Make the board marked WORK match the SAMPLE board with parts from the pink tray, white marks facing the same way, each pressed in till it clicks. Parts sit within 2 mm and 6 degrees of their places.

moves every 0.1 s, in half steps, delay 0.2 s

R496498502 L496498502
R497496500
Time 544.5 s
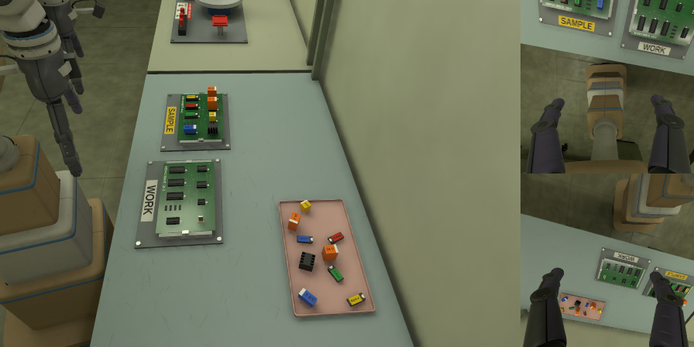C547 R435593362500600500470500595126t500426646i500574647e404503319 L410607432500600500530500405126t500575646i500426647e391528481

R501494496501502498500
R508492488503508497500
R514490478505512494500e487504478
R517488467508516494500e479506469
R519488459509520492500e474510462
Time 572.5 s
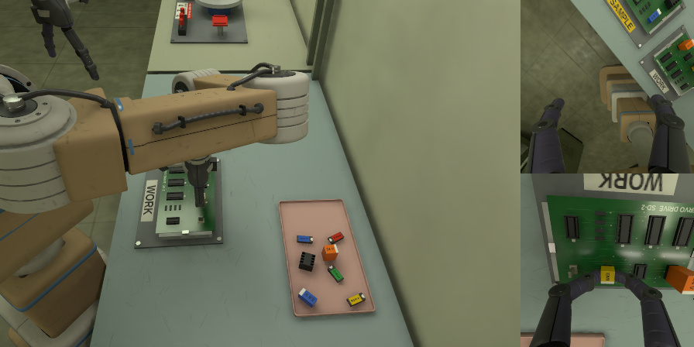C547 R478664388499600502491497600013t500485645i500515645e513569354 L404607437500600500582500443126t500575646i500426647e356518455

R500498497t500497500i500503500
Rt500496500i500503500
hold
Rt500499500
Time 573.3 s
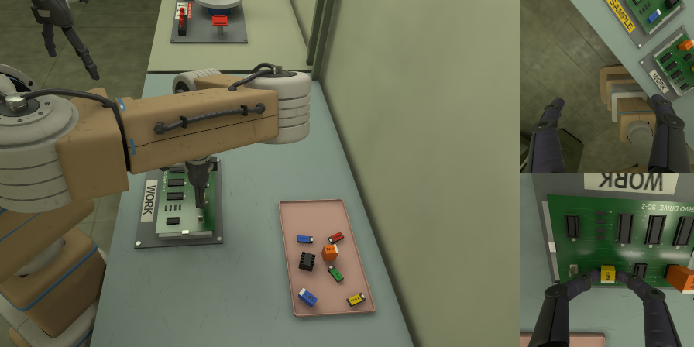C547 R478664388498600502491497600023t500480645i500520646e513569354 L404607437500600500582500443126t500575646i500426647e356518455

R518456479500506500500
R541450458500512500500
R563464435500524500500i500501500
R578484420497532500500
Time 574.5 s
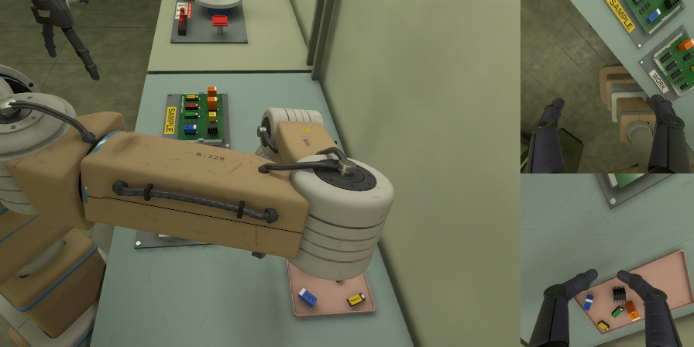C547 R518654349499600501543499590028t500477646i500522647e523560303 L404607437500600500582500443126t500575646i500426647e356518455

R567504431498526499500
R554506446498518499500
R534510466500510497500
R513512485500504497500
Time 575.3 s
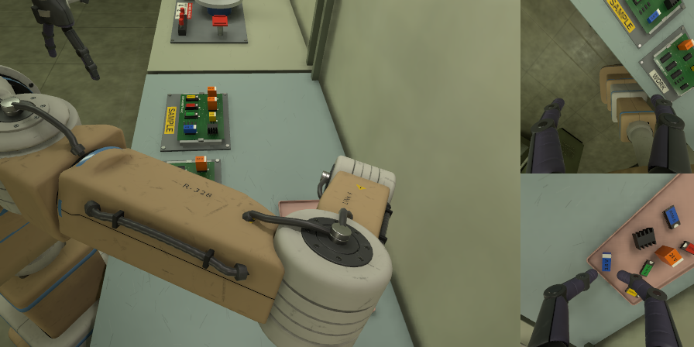C547 R538657329500600500565500576028t500477646i500522647e518561287 L404607437500600500582500443126t500575646i500426647e355518455

hold
hold
R496496502
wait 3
R496496499
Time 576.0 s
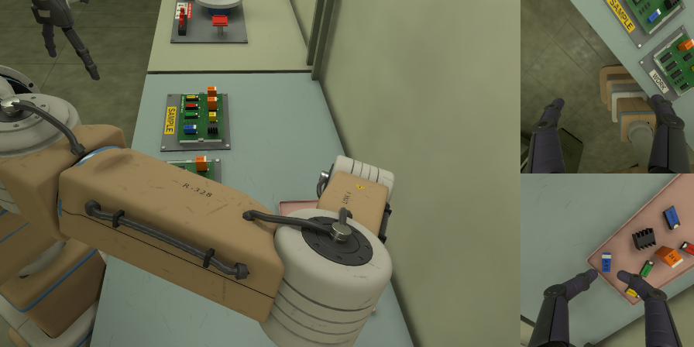C547 R538658329500600500565500576028t500477646i500522647e518561287 L404607437500600500582500443126t500575646i500426647e356518455

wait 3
R494516500
R493536499
R494544498
R496540499
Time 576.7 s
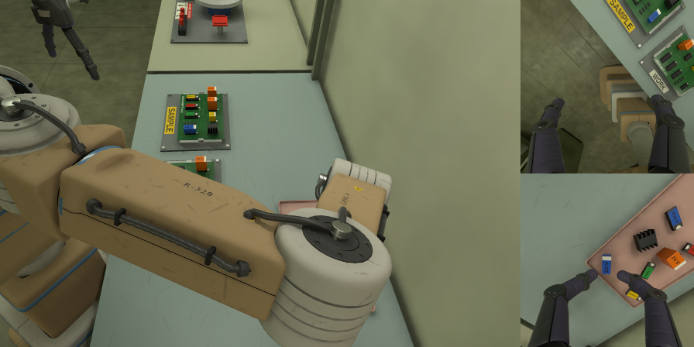C547 R538660329500600500565500576028t500477646i500522647e518561287 L404607437500600500582500443126t500575646i500426647e356518455

R497526500
R496512499e505500512
R497504500
hold
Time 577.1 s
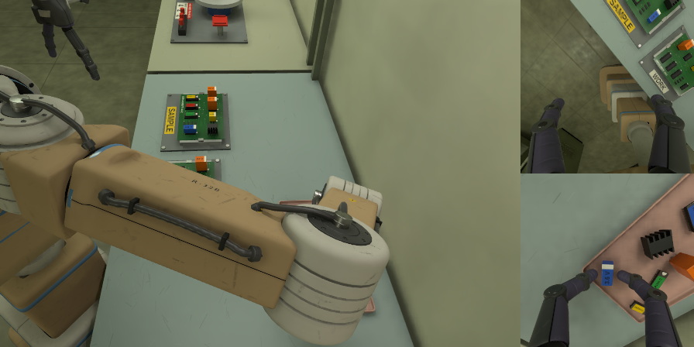C547 R537668329500600500565500576028t500477646i500522647e519564291 L404607437500600500582500443126t500575646i500426647e356518455

hold
Rt500506500i500495500
hold
Rt500506500i500495500
Rt500506500i500495500
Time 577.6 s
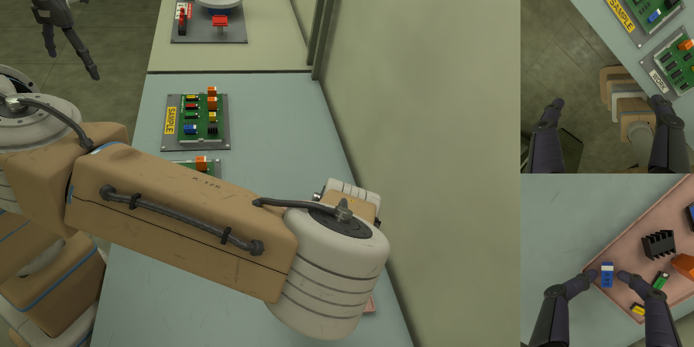C547 R537669329500600500565500576026t500479646i500522647e520563292 L404607437500600500582500443126t500575646i500426647e356518455

Rt500506500i500495500
Rt500503500i500494500
Rt500508496i500487495
Rt500517491i500474487
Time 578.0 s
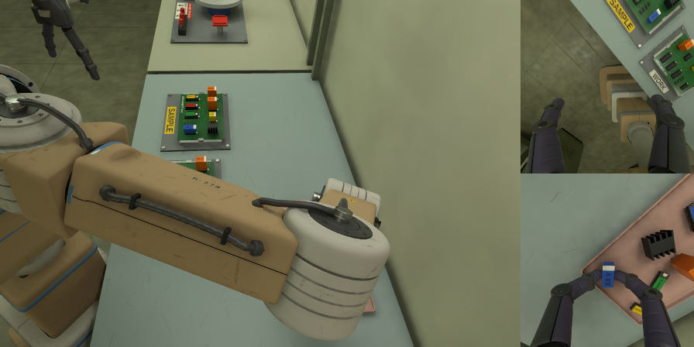C547 R537669329500600500565500576014t500486647i500517647e520563292 L404607437500600500582500443126t500575646i500426647e356518455

Rt500525486i500465479
Rt500524487
Rt500524487
Ri500465480
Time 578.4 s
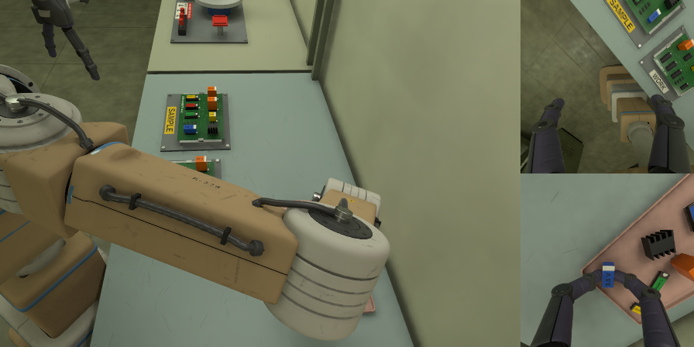C547 R537669329500600500565500576011t500487646i500515647e520563292 L404607437500600500582500443126t500575646i500426647e356518455

hold
R497494500
R498480499
R496464499500498500500
R485444506500486500500
R473434514500468500500
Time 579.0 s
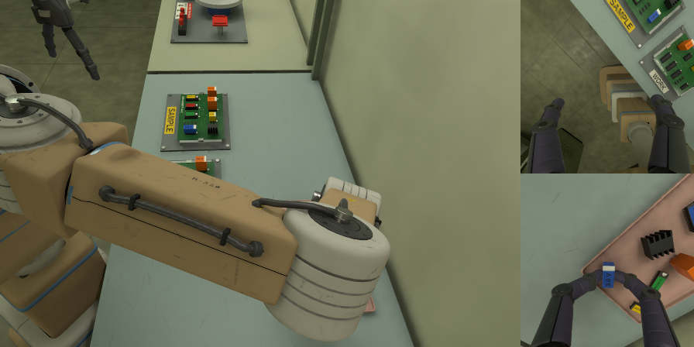C547 R537668329500600500565500576010t500488645i500515647e519563291 L404607437500600500582500443126t500575646i500426647e356518455

R459448523500444500500
R449468530500424500500
R443482533500414500500
R442488535500412500500
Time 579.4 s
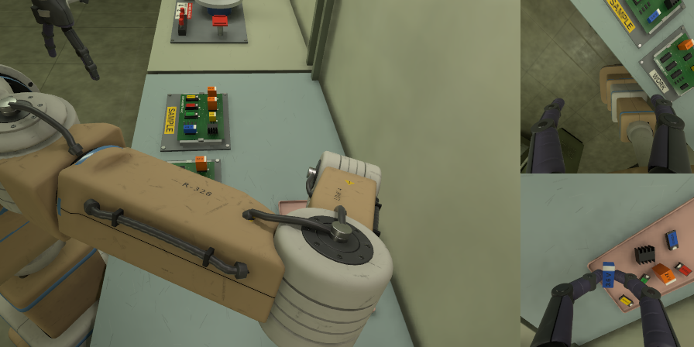C547 R532656332500600501545499589010t500488645i500515647e518560287 L404607437500600500582500443126t500575646i500426647e356518455

R442492532500412500500
R440494533499412502500e516496537
R440496533499412502500e517494545
R440496533502412501500
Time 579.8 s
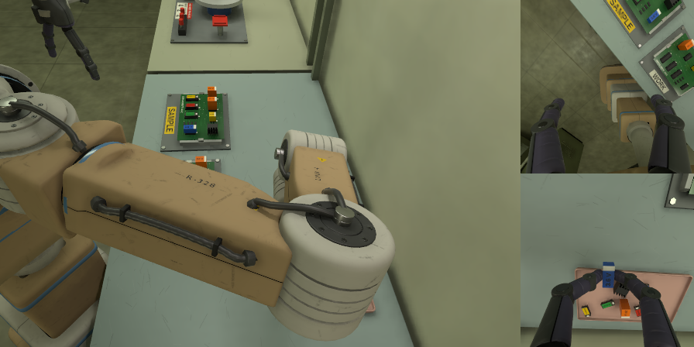C547 R521654339500600501481499598010t500488645i500515647e520560291 L404607437500600500582500443126t500575646i500426647e356518455

R440498533502414501500
R443498533502416501500
R442496532499414502500
R442496532500414500500
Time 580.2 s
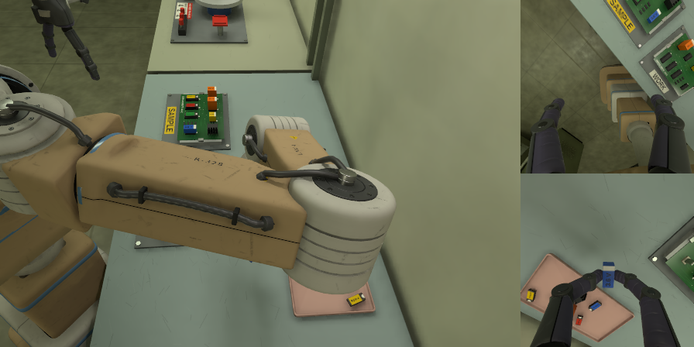C547 R508654347499600501425499566010t500488645i500515647e523560301 L404607437500600500582500443126t500575646i500426647e356518455

R442498532502414501500e503500571
R442498532500414503500e501494577
R444496532499416502500e495502580
R440496533500414500500e493502583
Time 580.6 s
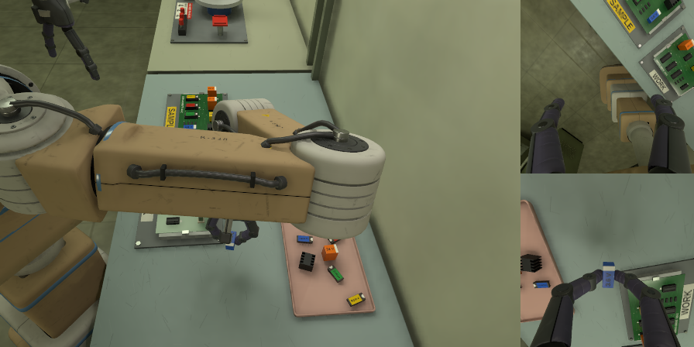C547 R496654354498600500400498506010t500488645i500515647e524561315 L404607437500600500582500443126t500575646i500426647e356518455

R440496533502412501500
R442496532500414503500
R442498532499416502500e475496586
R442500532500414500500e462486594
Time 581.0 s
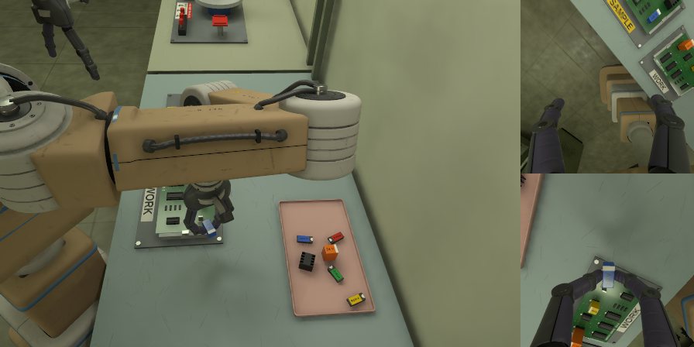C547 R484654361498600499418498444010t500488645i500515647e522561333 L404607437500600500582500443126t500575646i500426647e356518455

R443500533500414500500e459490586
R443504533500416500500
R446516530500432500500
R451524527502448501500
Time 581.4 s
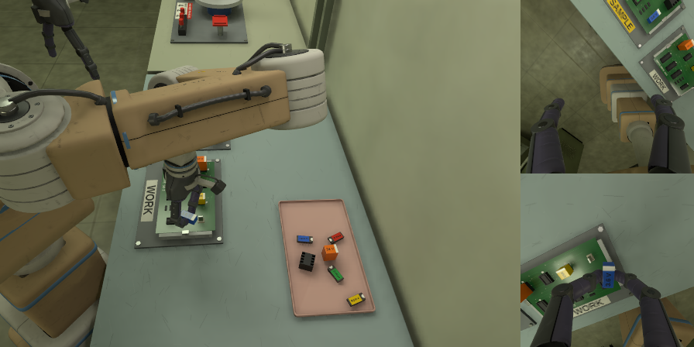C547 R472654369499600497469497405010t500488645i500515647e515559353 L404607437500600500582500443126t500575646i500426647e356518455

R469526515502472501500
R487524502
R500512497
R501504496
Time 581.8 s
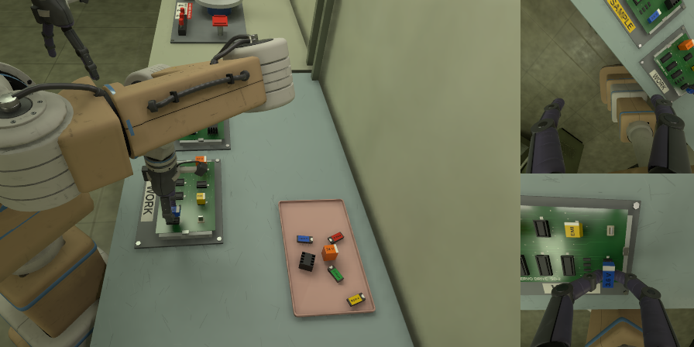C547 R462659374500600496508496400010t500488645i500515647e506564364 L404607437500600500582500443126t500575646i500426647e356518455

hold
hold
hold
hold
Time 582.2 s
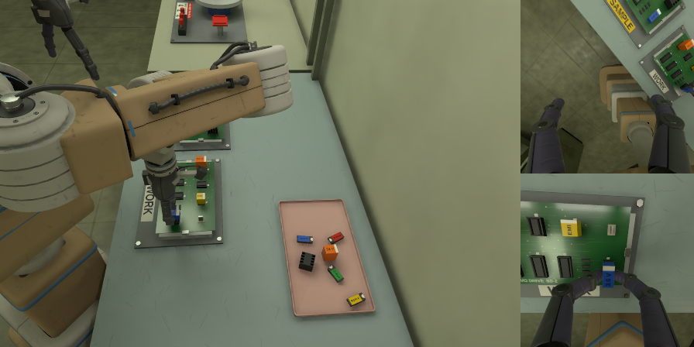C547 R462662374500600497508497400010t500488645i500515647e506566364 L404607437500600500582500443126t500575646i500426647e356518455

Rt500523488i500465479
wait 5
R500502497498498499500
R498508496
R497510497
R498508499
R498508499
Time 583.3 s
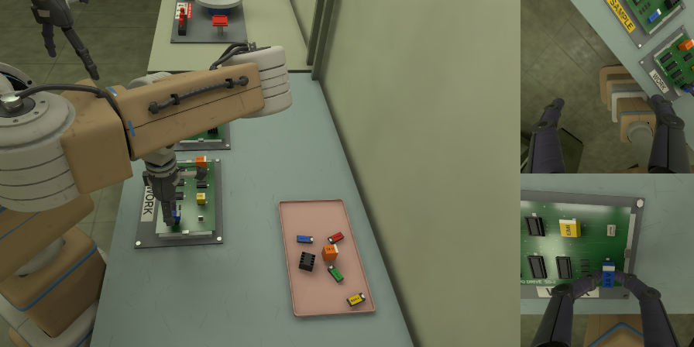C547 R462663374501600496509496401010t500488645i500515646e506567364 L404607437500600500582500443126t500575646i500426647e356518455

R498512499
R498512499
R500512497
R500510497
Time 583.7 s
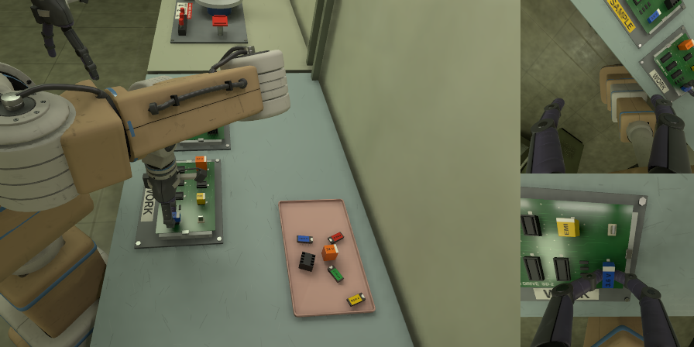C547 R462664374501600496509496401010t500488645i500514646e506568364 L404607437500600500582500443126t500575646i500426647e356518455

hold
hold
R500502497
R500496497t500517492i500472486
Rt500506498i500490497
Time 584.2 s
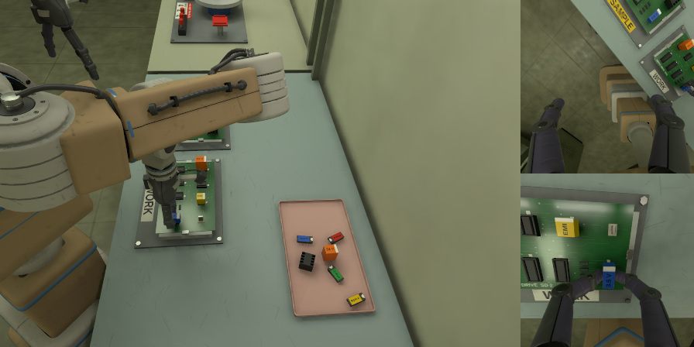C547 R462665374501600496509496401010t500488645i500515646e506569364 L404607437500600500582500443126t500575646i500426647e356518455

Rt500499500i500501500
Rt500497500i500503500
Rt500496500i500504500
hold
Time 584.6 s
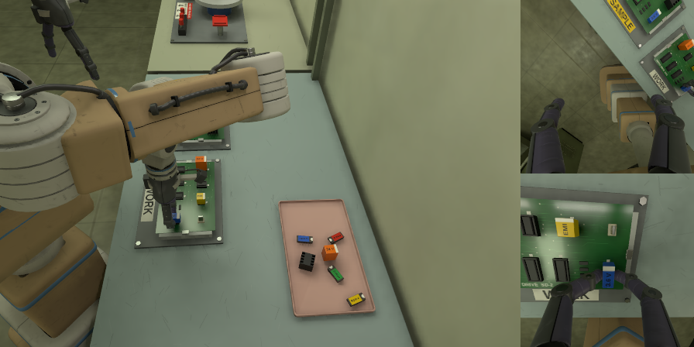C547 R462665374501600496509496401014t500486646i500516647e506569364 L404607437500600500582500443126t500575646i500426647e356518455

hold
Rt500497500
Rt500497500
Rt500497500
R498494499i500501500
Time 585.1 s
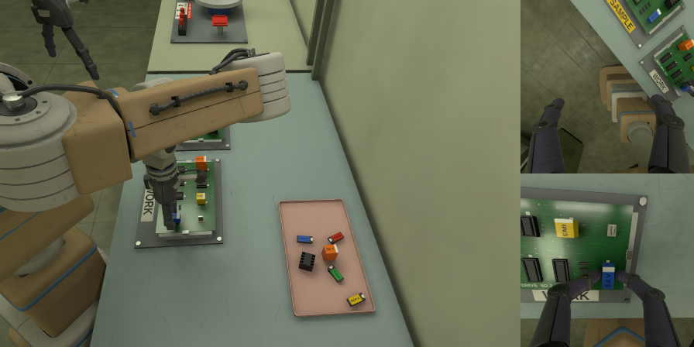C547 R463665374501600496509496401021t500482646i500520647e506569364 L404607437500600500582500443126t500575646i500426647e356518455

R498484499
R501470498t500494500i500506500
R521454491498502499500t500491500i500509500
R545446483498506499500
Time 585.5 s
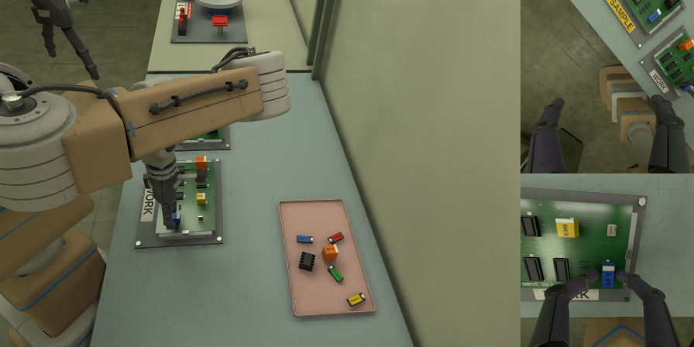C547 R462664374500600496509496401024t500479646i500520647e506568364 L404607437500600500582500443126t500575646i500426647e356518455

R577458474500510500500
R602480466502514501500e562472390
R613492462503516500500e556478377
R613496462501516498500
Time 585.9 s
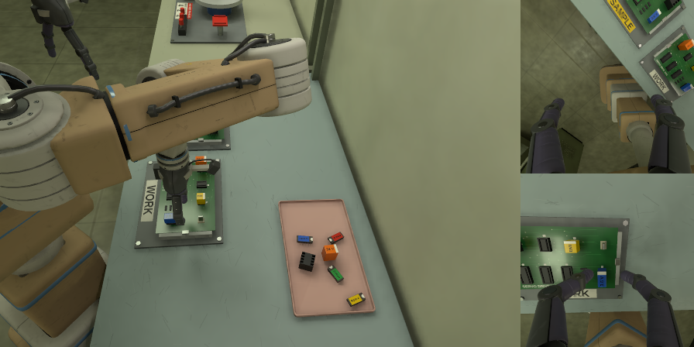C547 R472654371501600496505496400041t500471646i500528647e514559355 L404607437500600500582500443126t500575646i500426647e356518455

R610496462501516498500
R613496462501518498500
R613496462501518498500
R612496464501516498500
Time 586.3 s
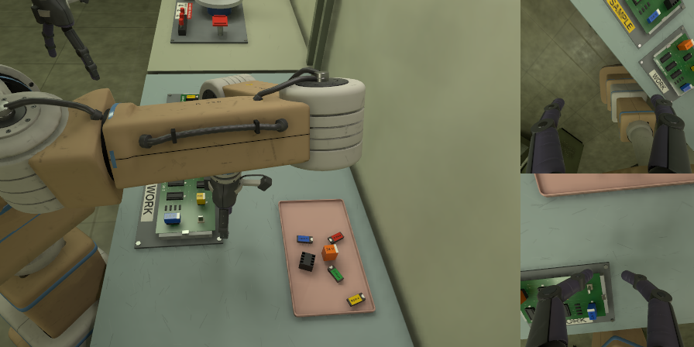C547 R497653363500600498493498400042t500470646i500529647e524556328 L404607437500600500582500443126t500575646i500426647e356518455

R609498464503516497500
R605500466503516497500e495498462
R590502471500512497500e500496484
R571504478500508497500e501502498
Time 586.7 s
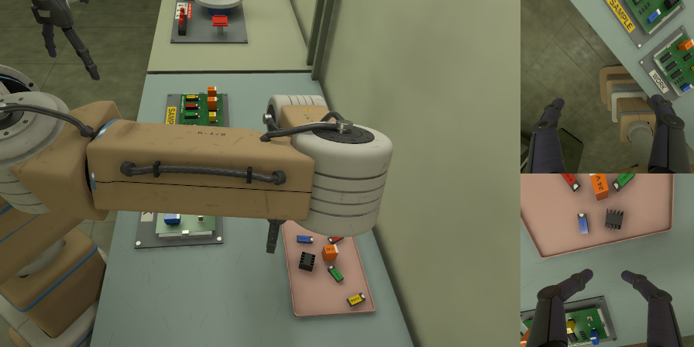C547 R522653355499600499480499402042t500470646i500529647e524556310 L404607437500600500582500443126t500575646i500426647e356518455

R543510486e502508504
R519512493e501506508
R504508498
hold
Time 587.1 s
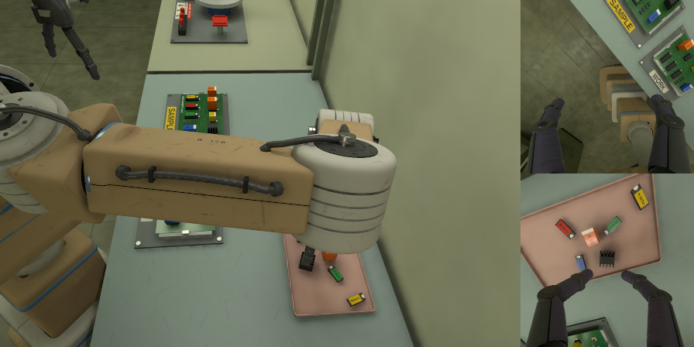C547 R538655350499600499473499404042t500470646i500529647e524557307 L404607437500600500582500443126t500575646i500426647e355518455

hold
hold
hold
hold
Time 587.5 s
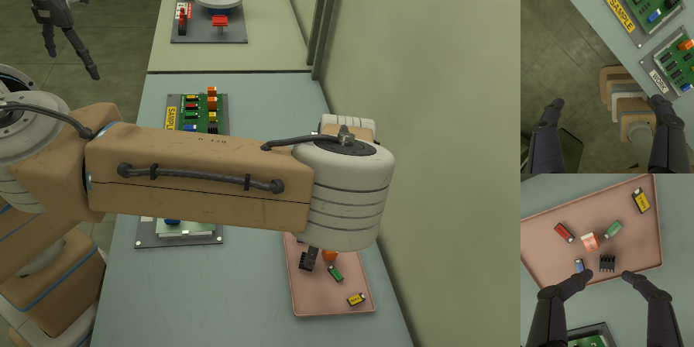C547 R539657350500600499474499404042t500470646i500529647e524557308 L404607437500600500582500443126t500575646i500426647e356518455

R496496499
R494496500
hold
hold
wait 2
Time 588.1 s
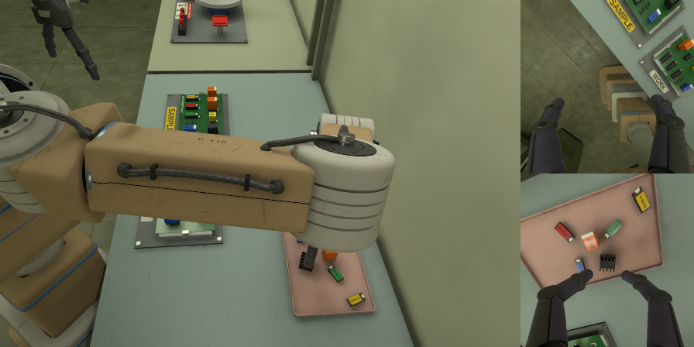C547 R539657350500600499474499404042t500470646i500529647e524557308 L404607437500600500582500443126t500575646i500426647e356518455

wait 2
R497516497501502498500
R497538497503504500500
R497546497502504501500
R498540499
R497528500
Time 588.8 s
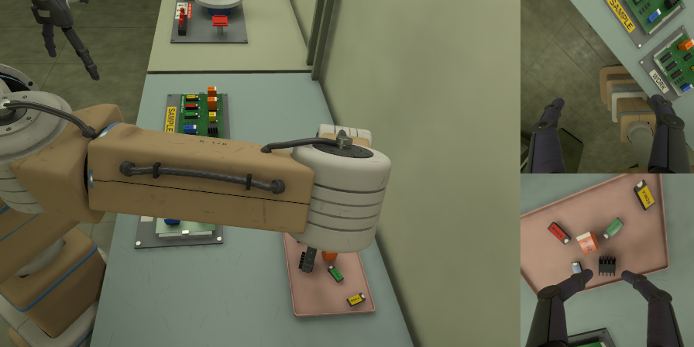C547 R539663350500600500472500404042t500470646i500529647e524559308 L404607437500600500582500443126t500575646i500426647e356518455

R496514499
R496504499
hold
hold
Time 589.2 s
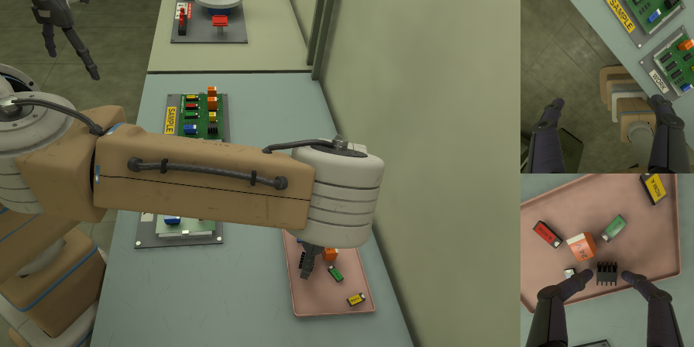C547 R539669350500600500471500404042t500470646i500529647e524562311 L404607437500600500582500443126t500575646i500426647e356518455

Rt500504500i500495500
hold
Rt500504500i500495500
Rt500504500i500495500
Rt500504500i500495500
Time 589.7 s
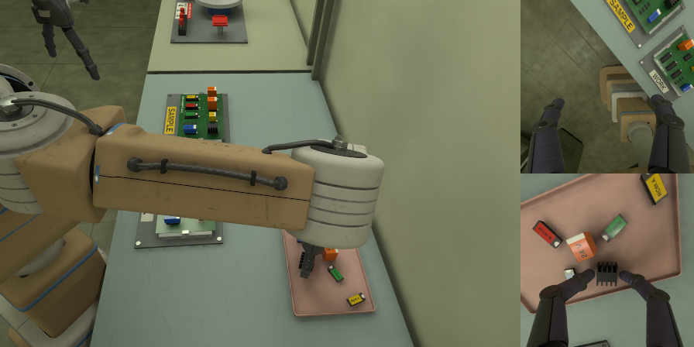C547 R539669350500600500471500404035t500474646i500525647e524562311 L404607437500600500582500443126t500575646i500426647e356518455

Rt500504500i500495500
Rt500504500i500495500
Rt500508498i500487496
Rt500517493i500474488
Rt500524489i500465481
hold
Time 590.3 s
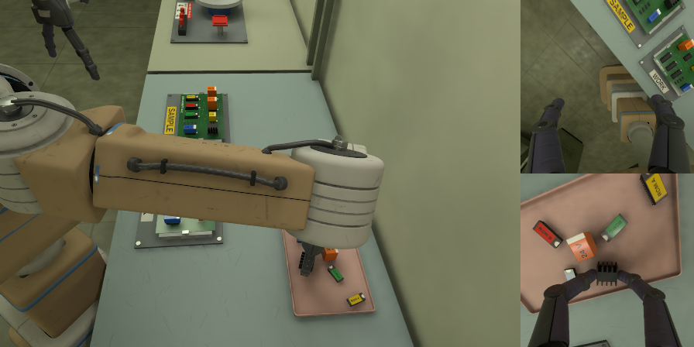C547 R539669350500600500471500404025t500478646i500520647e524562311 L404607437500600500582500443126t500575646i500426647e356518455

Rt500524489i500465482
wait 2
R498482499
R494464500500502500500
R482440506500512500500
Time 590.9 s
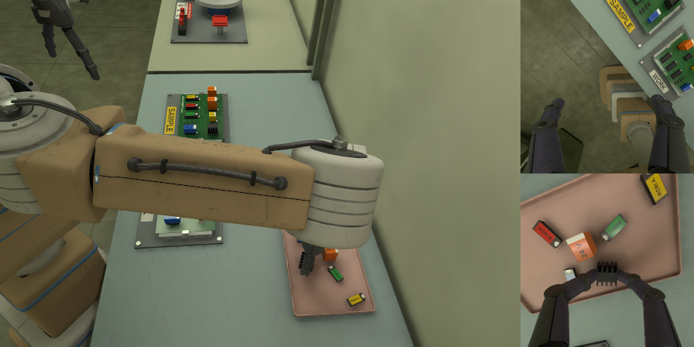C547 R539668350500600500471500404023t500479645i500519646e524562311 L404607437500600500582500443126t500575646i500426647e356518455

R463426513500526500500
R431436526500544500500
R402456538499558502500
R386476545499564502500
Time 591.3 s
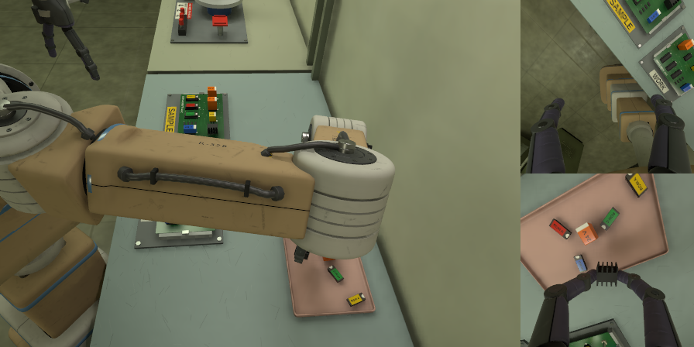C547 R534656352500600501458501409023t500479645i500519646e524558307 L404607437500600500582500443126t500575646i500426647e356518455

R383490545499564502500
R383498545499564502500e501504585
R386498545499564502500e495502598
R387500543500564500500e487510605
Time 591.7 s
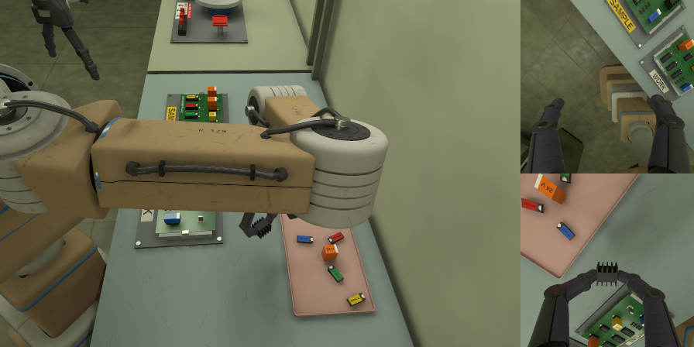C547 R510652362501600501422501438023t500479645i500519646e524558315 L404607437500600500582500443126t500575646i500426647e356518455

R391502542502560501500e476516606
R404510536500550503500e473510597
R426516529500538503500e469502584
R456518515500522500500
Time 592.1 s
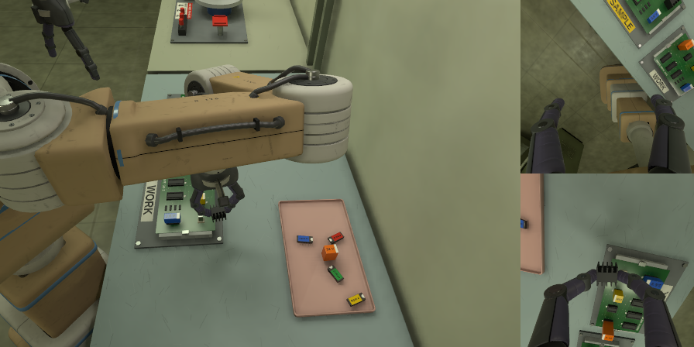C547 R486653372501600500402501479023t500479645i500519646e521560337 L404607437500600500582500443126t500575646i500426647e356518455

R482516506
R496510499
hold
hold
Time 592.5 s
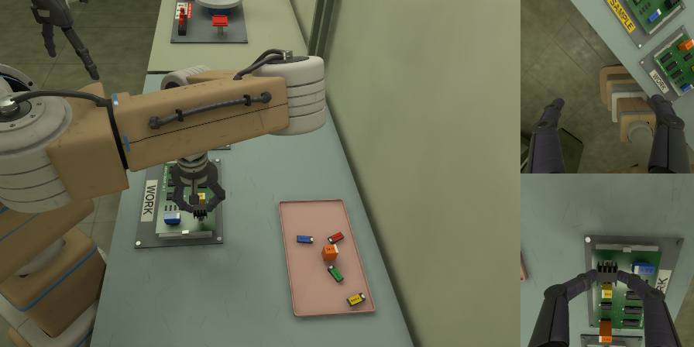C547 R479657375501600500400501492023t500479645i500519646e516561350 L404607437500600500582500443126t500575646i500426647e356518455

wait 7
R498498499
hold
hold
hold
hold
hold
